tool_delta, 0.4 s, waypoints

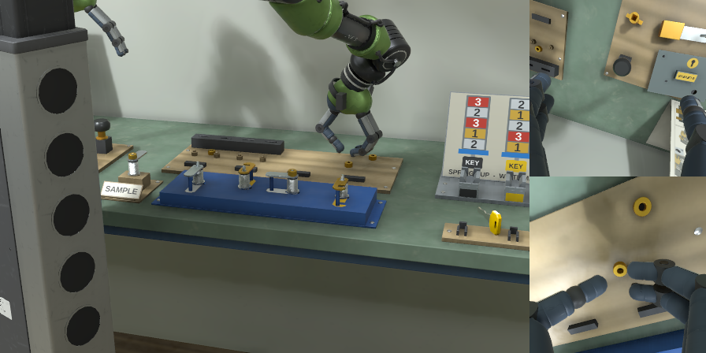R 159 525 1510, 0 100 0, 86 0 -51, 19, tips 0 -18 130, 12 17 131, -12 17 131. L -368 337 1614, 14 99 -2, -98 14 10, 126, tips 0 75 145, 12 -74 147, -12 -74 147. Base. Camera 552, -1 35 94, 100 1 0

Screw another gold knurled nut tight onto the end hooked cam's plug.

R498500503500500488499t500499500i500500500m500500500 L500500500 B500500500
